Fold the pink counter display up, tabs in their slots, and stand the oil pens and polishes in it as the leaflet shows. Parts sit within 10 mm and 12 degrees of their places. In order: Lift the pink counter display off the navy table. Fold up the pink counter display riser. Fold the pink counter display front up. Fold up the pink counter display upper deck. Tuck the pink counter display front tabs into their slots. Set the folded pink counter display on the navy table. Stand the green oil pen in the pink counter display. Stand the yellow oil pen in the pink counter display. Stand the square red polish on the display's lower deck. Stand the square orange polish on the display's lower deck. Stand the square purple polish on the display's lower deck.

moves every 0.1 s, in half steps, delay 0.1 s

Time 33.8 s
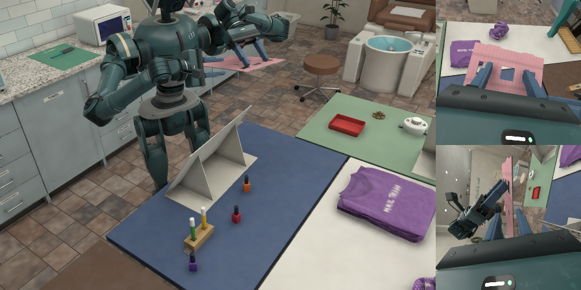C536 R501626530584510554512593464032e397661521 L527623532545557431416500445065e554623614

R537514518532498493500
R537506524
R535504524504500498468
R521500515
R509500505500500500500
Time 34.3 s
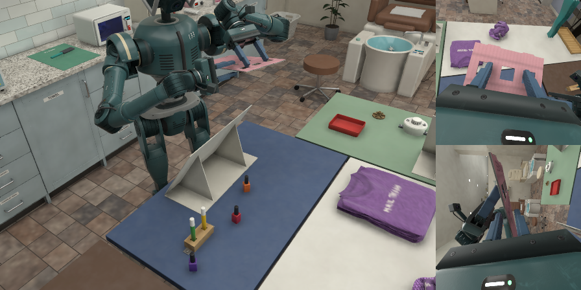C536 R510628535583499555515596479017e403666522 L527623532545557431416500445065e554623614

hold
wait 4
L500500500500500500517
hold
hold
hold
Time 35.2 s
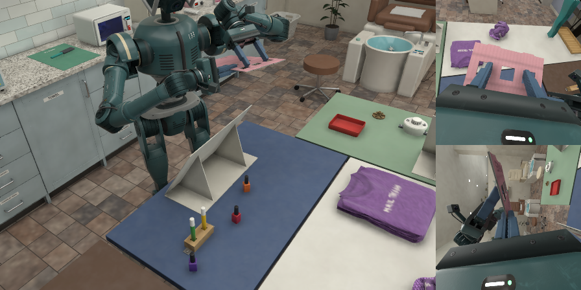C536 R510628535583499555515596478002e403666522 L527623532545557432416500445065e554623614

hold
hold
hold
hold
L499490502
L495472506
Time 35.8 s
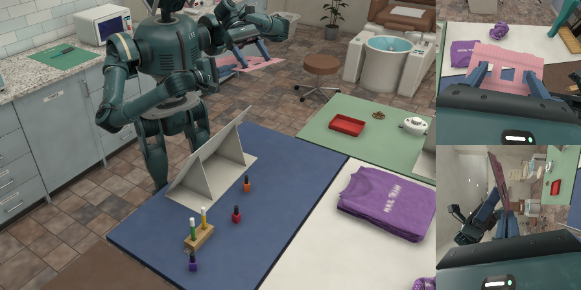C536 R510628535583499555515596478002e403666522 L527623532545557432416500445082e554623614

L503458515499504504460
L520456522498510512460
L537468521500518521460
L544486513500528531463
L543500505500536537500
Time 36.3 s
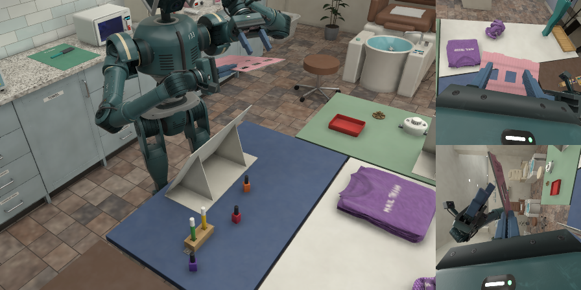C536 R510628535583499555515596478002e403666522 L531614536532562428412490453056e559623621

L543502502499536538500
L541500504496536539500
L540500505496536539500
L540498505498536540500
L539498507499536538500
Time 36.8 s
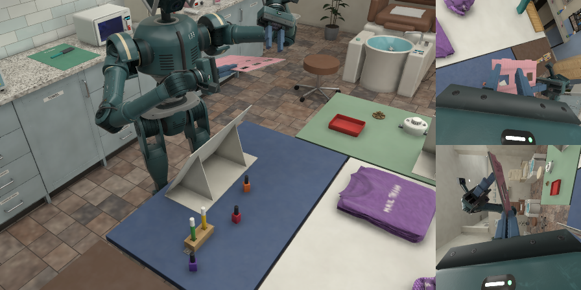C536 R510628535583499555515596478002e403666522 L542614537484563424411457484032e565635629

L539498507499538538500
L540498508499538538500
L538496508499534536500
L533496507498530533500
L523496507498522524500
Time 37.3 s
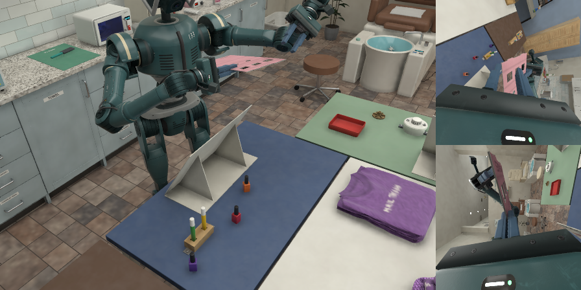C536 R510628535583499555515596478002e403666522 L553613539440548436431429511032e563637624

L512498502
L504500501500502503500
L500500500
hold
hold
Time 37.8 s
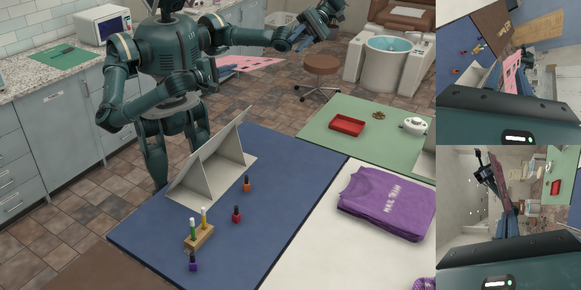C536 R510628535583499555515596478002e403666522 L556613540432542440438423516032e562636623

L494512492499502520500
L487522484498506540500
L486532480496508551500
L484530479494506553500
L480526478496506549500
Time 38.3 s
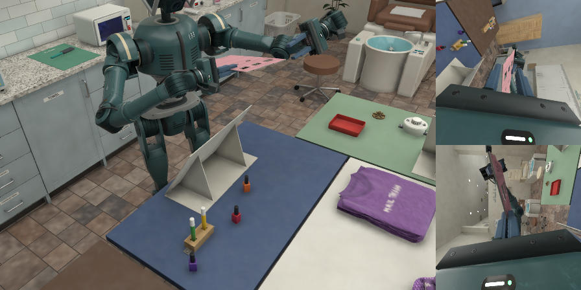C536 R510628535583499555515596478002e403666522 L552618536420516443467408520032e561648621

L474518475496504539500
L466512472498502521500
L462504473499502507468
L475500484
hold
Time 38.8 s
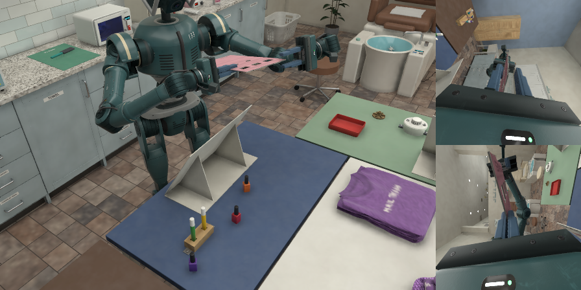C536 R510628535583499555515596478002e403666522 L545621530417500445485404523019e558656618

hold
L502500501
hold
R500500500502500501500 L500500500497500497500
R500500500510500506500 L500502500486500491500
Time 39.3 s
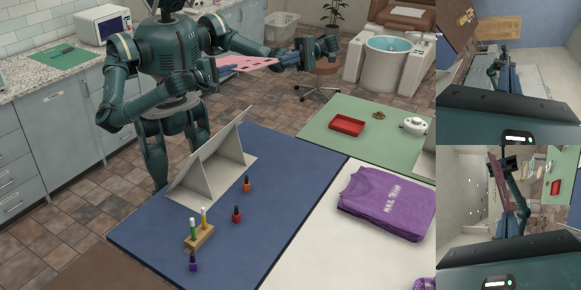C536 R510628535583499555515597479002e403666522 L545621530417500445484404523002e558656618

R500500500518500513500 L500502500473500482500
R498500499529500519500 L499506502458500472500
R498500499537500524500 L497510503447500463500
R500498500541500526500 L496516507443500459500
R500496500541500526500 L494518510441502458500
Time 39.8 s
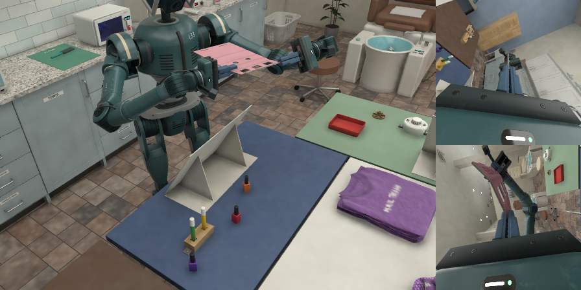C536 R510628535583500556497600505002e401663522 L544623531417499444462427557002e557659618

R500498500541500526500 L490522515441502458500
R500498500541500526500 L487524518441502458500
R500498500541500526500 L486524522441502458500
R500498500539500525500 L484524525441504458500e491536511
R498500499539500525500 L482526527441504458500e489538509
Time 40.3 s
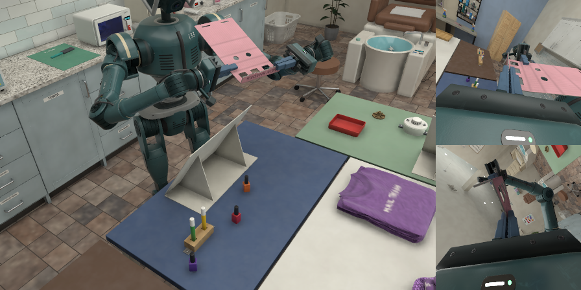C536 R510628535583499556473587541002e400660521 L541628536417500444445483582002e556669621

R500500497537502524500 L481526526444504461500
R500500497529502519500 L485520521458504469500
R500498500518500513500 L491512516473502480500
R500500500509500505500 L495506509488502490500
hold
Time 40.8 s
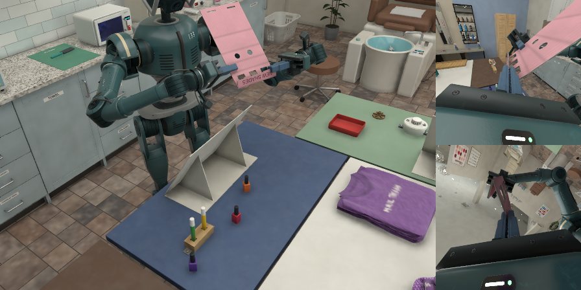C536 R510628535583499556461571559002e398658520 L538632540417500444446523581002e554676624

hold
R500498497500500500500
hold
hold
R500500500485500490500 L506492492514502509500
R500500500468500478500 L511482483532502522500
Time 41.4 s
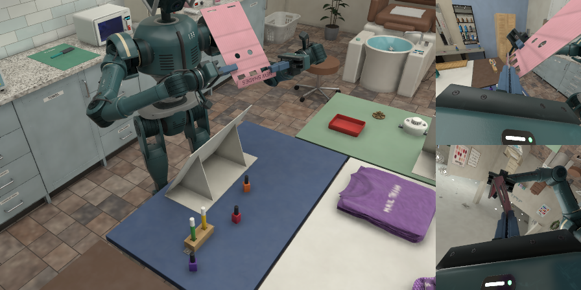C536 R510628535583499556462572558002e399658520 L538632540417500444446522581002e554674624

R500500500452500467500 L516470475548502533500
R500502500444500461500 L519464471557500538500
R500502500453500468500 L515470479547500532500
R500500500470500480500 L509480489530500520516
R500500500485500490500 L504490495515500510500
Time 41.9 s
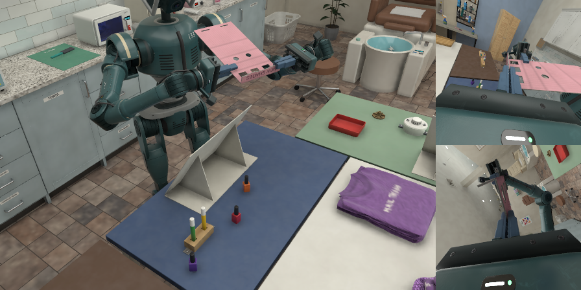C536 R510628535583499555486596523002e401662521 L542625534417500445447474580002e556664619

hold
hold
hold
hold
L503500503500500500504
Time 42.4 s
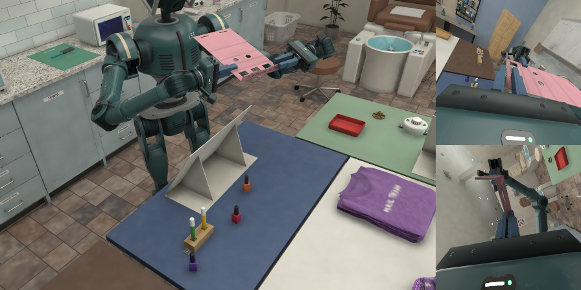C536 R510628535583499555489598519002e401662521 L542625534417500445447469579018e556664619

L522500514
L539500528505500504500
R500500500491500495500 L530500533525500516500
R500500500482500487500 L507500532548500533500
R499500502474500481500 L488504532571500547500
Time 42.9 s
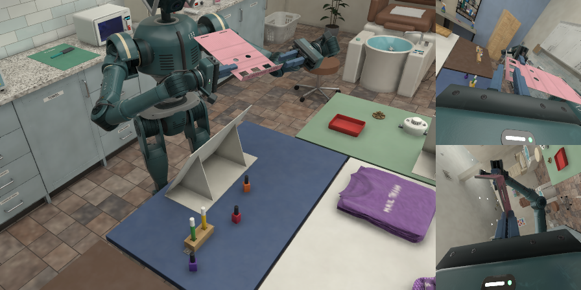C536 R510628535583499555491599514002e401663521 L548625539417500445451455574022e559664624

R499500502468500478500 L481506531583500554500
R500498500465500476500 L480508527578500550500e509518536
R500498500467500477500 L477508517560500540500
R501500498473500482500 L467502498529500519500
R500502500480500486500 L460498482502500501478
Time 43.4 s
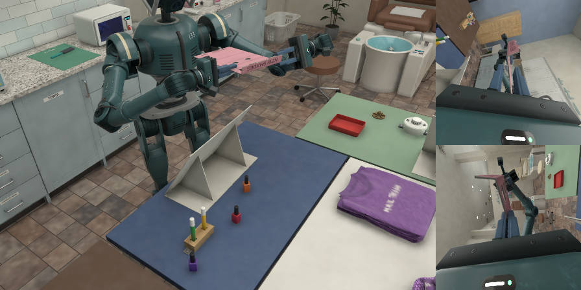C536 R510628535583499555511598485002e403665522 L543626545417501445480406529022e561668631

R500500500491500492500 L470496483491500495500
R500500500497500497500
hold
hold
L500504500501500498500
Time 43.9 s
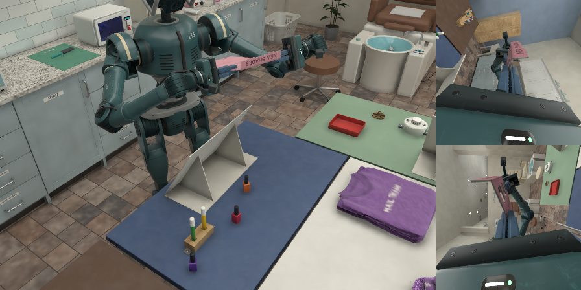C536 R510628535583500555515596478002e403665522 L538625543417500445479408532002e560668630

R499496502500500497500 L500504500503500500500
R500496500489500491500 L501506498513500506500
R500498500480498483500 L501506498525500514500
R500498500468498476500 L501508498539500522500
R499498502458500467500 L500510500549500529500
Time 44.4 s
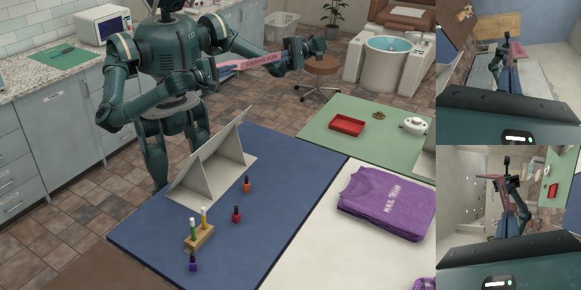C536 R510628535583500555521592468002e404666523 L538625543416499445487403521002e561668631

R499498502452500464500 L499512502554500532500
R500496500452498464500 L499512504555498534500
R502496501452498464500 L498514506555498534500
R502496501456500465500 L496514507555498531500
R499496502466500472500 L498512506543498523500
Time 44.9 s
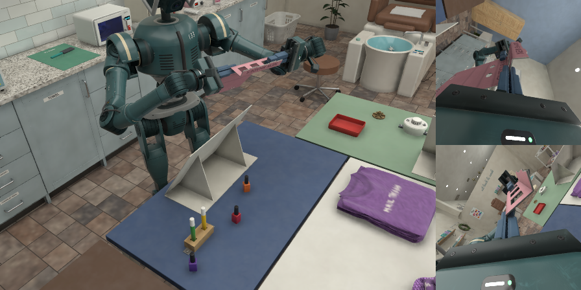C536 R510628535583501556544560433002e406669524 L537627544416498445518405476002e563667635

R499496502480500480500 L497510503527498512500
R500496500498500493500 L501508498504498498500
R500496500515500504500 L504504495486498486500
R500496500525500514500 L506502492469498474500
R500496500533500517500 L505500491459500468500
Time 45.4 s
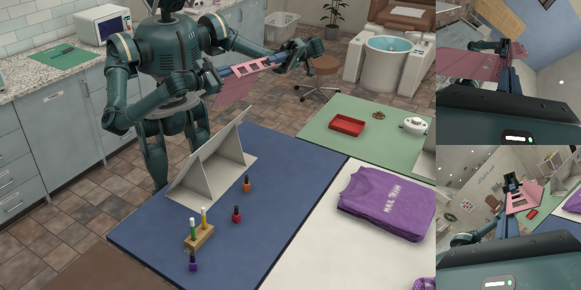C536 R510628535583501556547554430002e406669524 L537627545416498445521407470002e563667635

R500496500536500520500 L506498492454500464500
R499496502534500518500 L504498495454498464500
R499498502527500515500 L503500497465498473500
R500498500518500510500 L503502497479500482516
R500498500 L503504497489500488500
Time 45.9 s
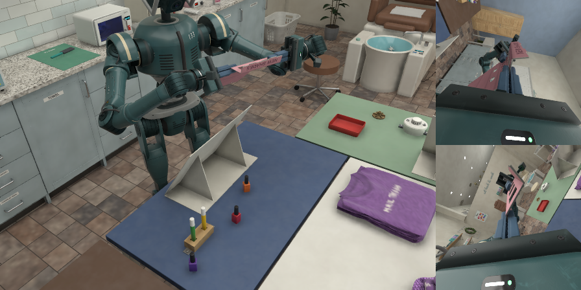C536 R510628535583500555534578448002e405668523 L537625543416499445497400507002e562667632

hold
hold
L503500503500498500500
L521500515
L538502529498500499514
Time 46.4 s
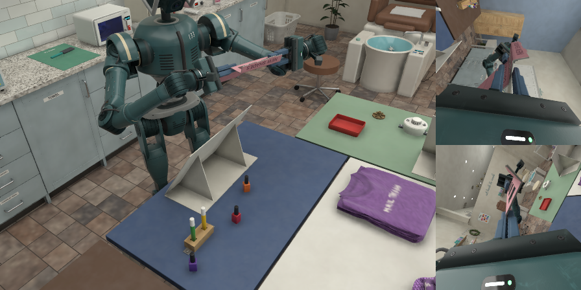C536 R510628535583499555534579450002e405668523 L538626544417501445493401510018e562667633

L536506544494500492500
L517516557487498481500e509514542
L486528569477496465500
L461538580469496453500
L449542588464496446500
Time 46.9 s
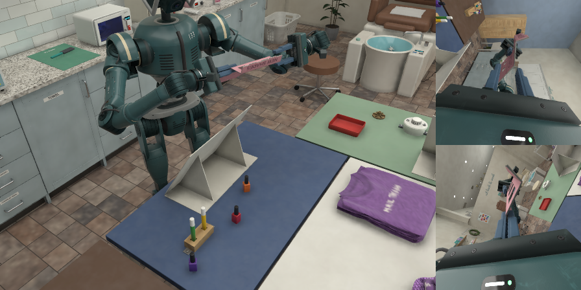C536 R510628535583499556534579450002e405668523 L542630558419509442475406522032e564671648

L449544588463496445500
L449544585464496446500
L450540581467496449500e480522601
L459532567472498458500
L471524549479498469500
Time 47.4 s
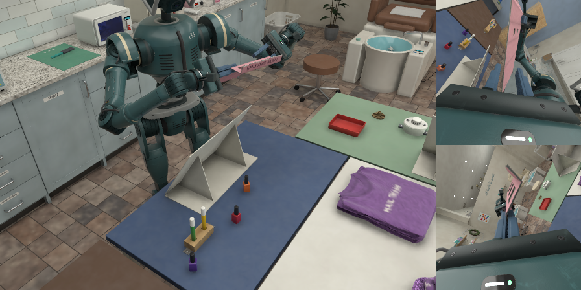C536 R510628535583499556534579450002e405668523 L528641581430526433435439545032e561677674

L485514527489500482500
L495506509495500493500
hold
L500500500
L499500502500502500500
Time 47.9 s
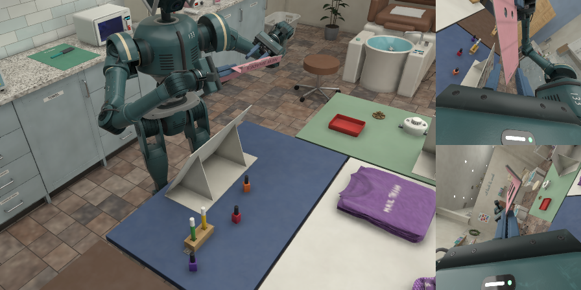C536 R510628535583499555534579450002e405668523 L526644585434528430428451549032e559679679

hold
hold
L496508489506508518500
L492514478510514537500
L491520471511518549500
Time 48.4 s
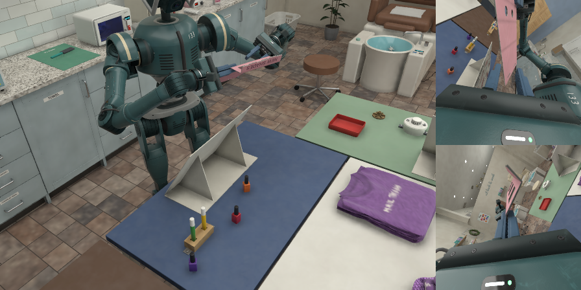C536 R510628535583499555534579450002e405668523 L525645583427521435438440551032e558682675

L489520470511520549500
L481516470509516539500
L471510470506510526500
L465504470504506514500
L465502476502502504468
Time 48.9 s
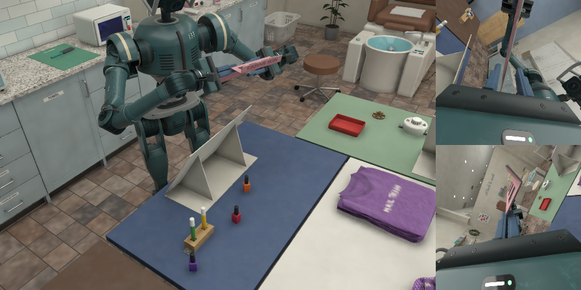C536 R510628535583499555534579450002e405668523 L519649575416501446466421552032e554690666

L478500486
hold
hold
hold
hold
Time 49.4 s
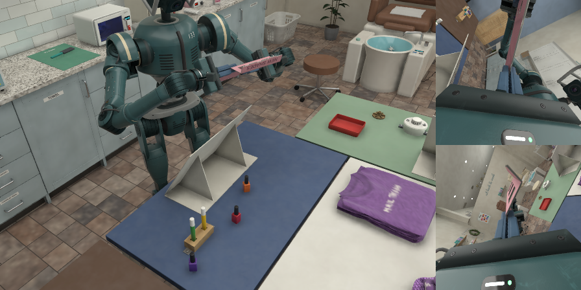C536 R510628535583499556534579450002e405668523 L516649574416501446466421551002e554691664

L500500500502500501500
R500500500492500494500 L497494503509500508500
R500500500480500486500 L496486507520500514500
R500500500468500478500 L494476510530498520500
R500500500459500474500 L492468512538498527500
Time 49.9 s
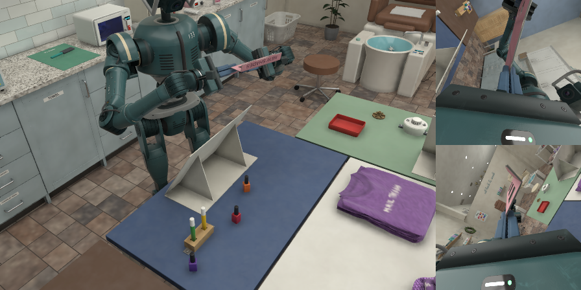C536 R510628535583499556541569440002e406669524 L515646575416501446473412540002e555688666

R500502500456500471500 L492460512541498529500
R501502498456502471500 L495454509541500529500
R500502500455502472500 L496450505541498529500
R500502500454500471500 L497446503542498531500
R500502500454500471500 L501444498542498531500
